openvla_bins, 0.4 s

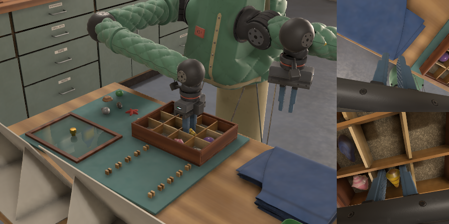R 70 61 1521, 0 88 48, 64 -37 68, 24. L 328 -15 1269, 0 88 48, -92 -19 35, 16. Base. Camera 822, 0 -88 -48

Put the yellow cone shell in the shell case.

128 135 131 129 128 128 79 128 128 128 128 128 128 37 128 128 128
